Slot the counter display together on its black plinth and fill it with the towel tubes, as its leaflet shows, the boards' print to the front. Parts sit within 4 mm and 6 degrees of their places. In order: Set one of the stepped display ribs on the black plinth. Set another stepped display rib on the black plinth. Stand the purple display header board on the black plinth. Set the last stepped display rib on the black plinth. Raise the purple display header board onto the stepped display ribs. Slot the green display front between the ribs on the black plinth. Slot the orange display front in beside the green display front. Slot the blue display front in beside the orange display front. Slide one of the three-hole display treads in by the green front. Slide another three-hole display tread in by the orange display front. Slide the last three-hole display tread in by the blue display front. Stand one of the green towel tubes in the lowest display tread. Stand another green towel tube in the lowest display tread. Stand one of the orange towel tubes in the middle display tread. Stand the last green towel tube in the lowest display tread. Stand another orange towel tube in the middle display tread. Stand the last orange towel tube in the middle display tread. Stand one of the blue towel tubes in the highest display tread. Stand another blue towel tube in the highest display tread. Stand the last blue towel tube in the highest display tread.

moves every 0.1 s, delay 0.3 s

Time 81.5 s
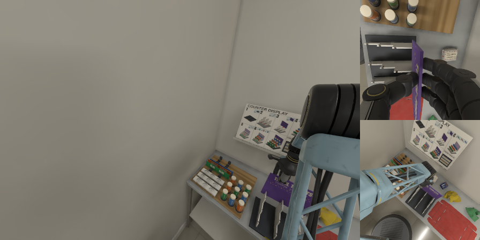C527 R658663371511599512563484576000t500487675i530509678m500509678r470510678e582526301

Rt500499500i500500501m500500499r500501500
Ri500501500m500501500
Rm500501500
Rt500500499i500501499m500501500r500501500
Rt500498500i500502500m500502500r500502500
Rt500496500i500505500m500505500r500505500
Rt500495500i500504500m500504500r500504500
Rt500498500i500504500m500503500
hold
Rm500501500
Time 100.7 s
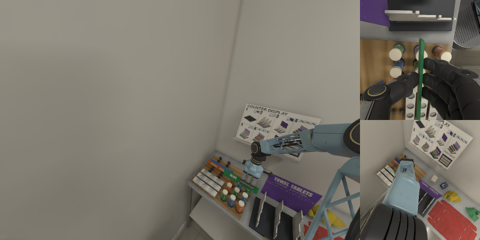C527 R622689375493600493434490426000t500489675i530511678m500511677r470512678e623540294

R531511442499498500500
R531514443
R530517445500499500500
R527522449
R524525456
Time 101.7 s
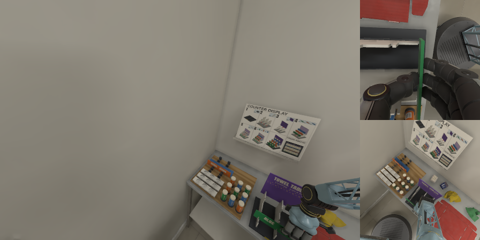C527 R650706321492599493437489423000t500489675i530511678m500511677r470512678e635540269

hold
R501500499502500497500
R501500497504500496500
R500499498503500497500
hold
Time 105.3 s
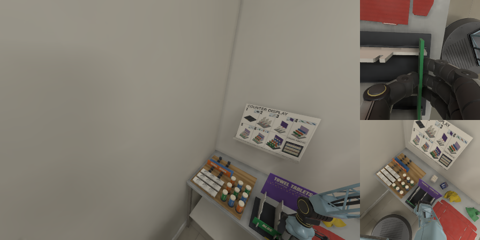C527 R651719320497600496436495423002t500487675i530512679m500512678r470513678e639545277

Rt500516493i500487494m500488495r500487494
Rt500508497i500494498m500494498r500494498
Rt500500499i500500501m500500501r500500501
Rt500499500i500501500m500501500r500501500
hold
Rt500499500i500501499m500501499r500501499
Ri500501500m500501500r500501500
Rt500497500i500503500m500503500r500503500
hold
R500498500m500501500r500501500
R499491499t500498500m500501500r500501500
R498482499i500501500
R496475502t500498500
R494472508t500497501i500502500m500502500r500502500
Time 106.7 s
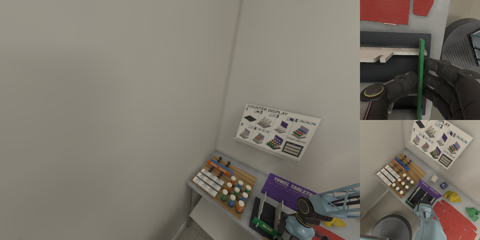C527 R650718320497600496436495423008t500484675i530515678m500515678r470516678e638544276

R488471523t500497501i500503500m500503500
R481471539500501500500r500502500
R475475552501501500500t500498500
R472482558501501500500
R472491560501502499500
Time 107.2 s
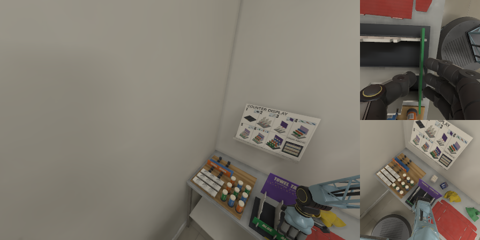C527 R645703330497600496436495424014t500481676i530518678m500518678r470518678e629536274

R471499562501502499500
R470502562
R471503562502501500500
R473500562502502499500
R473498562
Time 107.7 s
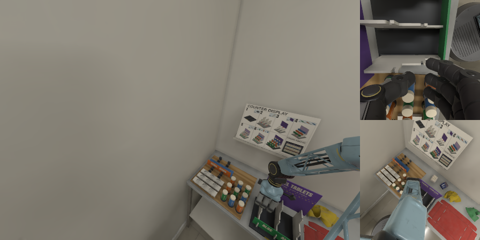C527 R630698362498600497434497425016t500479676i530519678m500519678r470518678e624539292

R474499563501501499500
R476501563
R478505564502501500500
R478509564
R480514563
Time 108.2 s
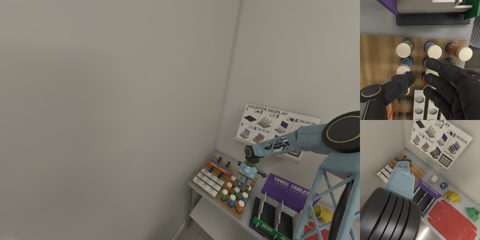C527 R615698397500600499432499427016t500479676i530519678m500519678r470519678e619549315

R481518562501500499500
R483523557501501499500
R485528549
R491528531
R497524514
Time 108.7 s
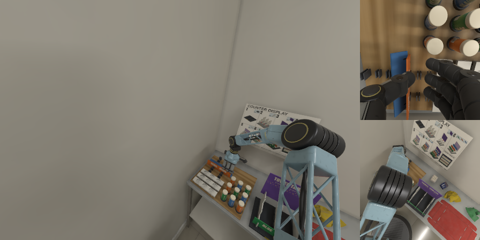C527 R605707431500600499431499428016t500479676i530519678m500519678r470519678e614569338

R500513503
hold
hold
hold
hold
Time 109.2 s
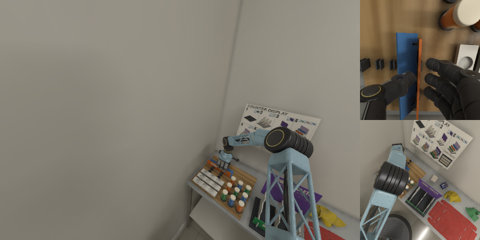C527 R602717439500600500431500428016t500479676i530519678m500519678r470519678e612580346

hold
R500501500
R500502501
R500506501
R500509500
R500510499
R500510500
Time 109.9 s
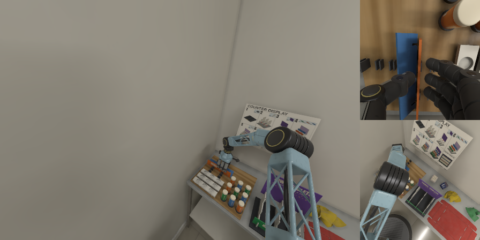C527 R602717440500600500431500428016t500479676i530519678m500519678r470519678e612580347

R500509500
R500508500t500501500i500498500m500499500r500499500
Rt500505500i500495500m500496500r500495500
R499502500
Rt500505500i500495500m500496500r500495500
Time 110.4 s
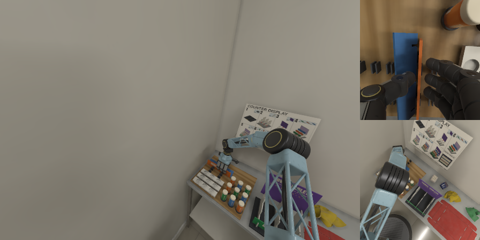C527 R602722439500600500431500428016t500479676i530519678m500519678r470519678e612583348

Rt500505500i500495500m500496500r500495500
Rt500505500i500495500m500496500r500495500
Rt500505500i500495500m500496500r500495500
Rt500499500i500499500m500496500r500500499
Rm500495500
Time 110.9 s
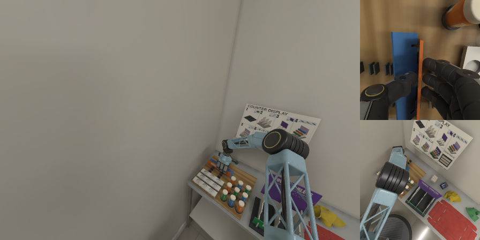C527 R602723440500600500431500428004t500485676i530512678m500513678r470512678e612584349

Rt500510496i500494498m500497499r500494498
Rt500520491i500490496m500494497r500489497
R500499500t500526487i500487494m500490495r500486495
R500494500
R500489500i500487494
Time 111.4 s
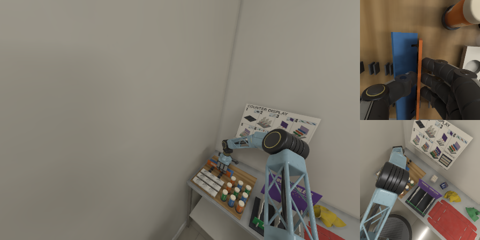C527 R602723440500600500431500428001t500486676i530510678m500510678r470510678e612583349

R500487500t500523488
R501486499
R503479496
R507470491
R516463478499499501500
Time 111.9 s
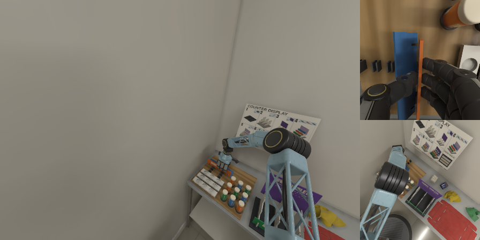C527 R602719439500600500431500428000t500487676i530509678m500510678r470510678e612580347

R523461464498498502500
R527462454498498502500
R527466448498499502500
R523472443498499502500
R520477439497498502500
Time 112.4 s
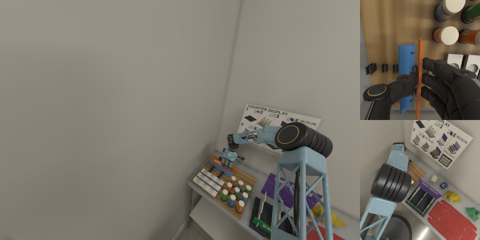C527 R609702428499600499432499427000t500487676i530509678m500510678r470510678e617564332

R515481436
R512485434498499501500r500486494
R512489433498499501500
R514492434498499502500
R521495436
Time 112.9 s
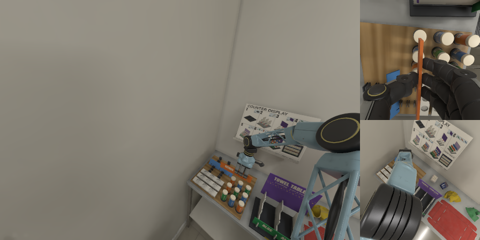C527 R620688395497600497434496425000t500487676i530509678m500510678r470510678e620544306

R529497440
R538501444
R544506448498499501500
R547510451
R546512454498499501500
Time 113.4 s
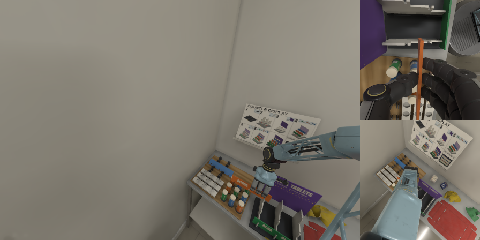C527 R632685361496600496435494424000t500487676i530509678m500510678r470510678e621534283

R542515458498499501500
R536519464
R523521477499499500500e522514488
R510518490e522515492
R503511498t500522489i500488495m500489495r500485493e513509497
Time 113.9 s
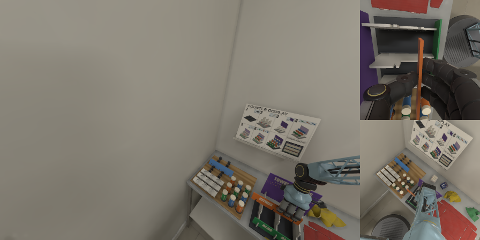C527 R655692336493600493436490423000t500487676i530509678m500510678r470510678e631537270

hold
hold
hold
hold
R499501500
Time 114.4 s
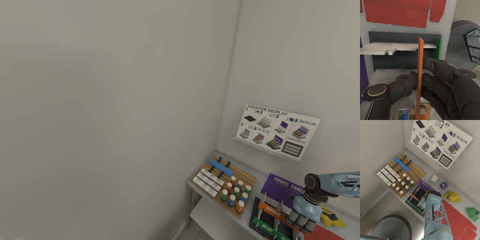C527 R660698331493599492437490423000t500487676i530509678m500510678r470510678e637541267

R498501500501499499500
R499502501
R500502501501500499500
R500503500
R500504500
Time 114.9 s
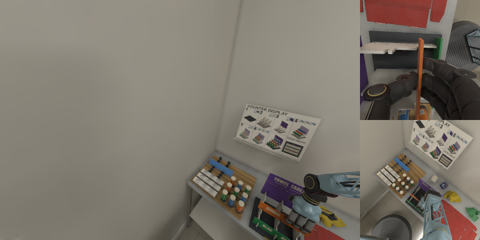C527 R660699332495600493438491422000t500487676i530509678m500510678r470510678e637541268

R500505500
R500505500
R500505499
R500505499
R500506500
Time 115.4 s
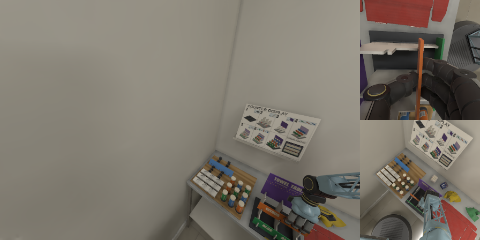C527 R660701332495600494437492422000t500487676i530509678m500510678r470510678e638542269

R500506501
R500505501
R500505500
R500505500
R500505500
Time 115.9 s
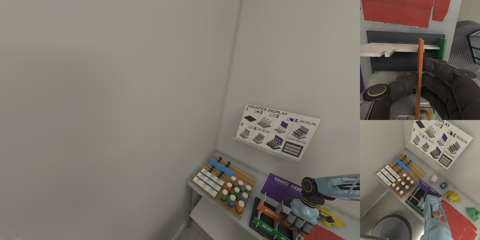C527 R660704332495600494438492422000t500487676i530509678m500510678r470510678e640544270

R500505500
R500506499
R500506500
R499505500
R499505500
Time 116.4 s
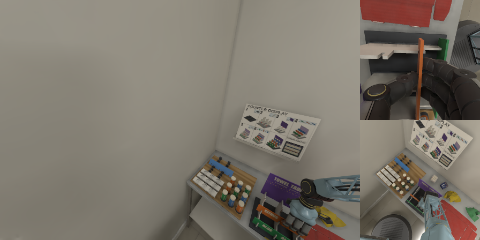C527 R660707332495600494437492422000t500487676i530510678m500510678r470510678e641545271

R500504500
hold
R500500500
hold
hold
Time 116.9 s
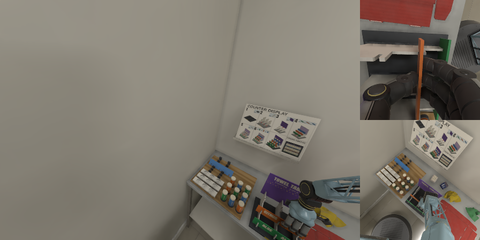C527 R660709332495600494438492422000t500487676i530510678m500510678r470509678e642546272

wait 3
Rt500512494i500493497m500494497r500491496
R500500500500501500500t500501500i500499500m500499500r500499500
Rt500499500i500501500m500501500r500501500
hold
Rt500500499i500501500m500501500r500501500
Rt500499500i500501500m500501500
Rt500496500i500505500m500504500r500504500
Rt500495500i500506500m500505500r500505500
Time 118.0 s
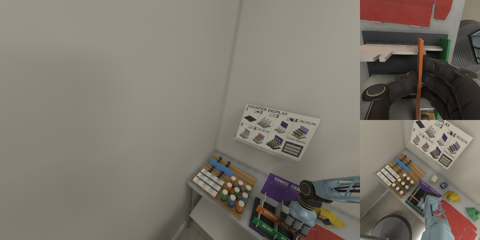C527 R660709332495600494437492423003t500485676i530511679m500512678r470512678e642546272

Ri500504500m500504500
R500498500t500499500
R500491500
R499482500
R496475503
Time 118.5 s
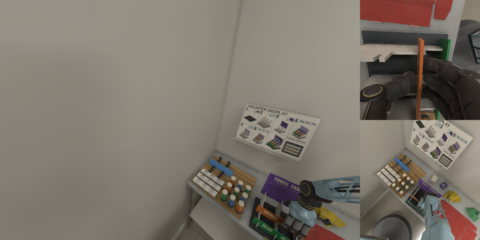C527 R660709332495600494437492423012t500481676i530517679m500516678r470517678e642546272

R491472508t500499500i500501499m500501500r500501500
R478472520500501500500t500495500i500505499m500505500r500505500
R465476531t500494500i500506500m500506500r500506500
R455485540500502500500
R451495543m500502500r500502500
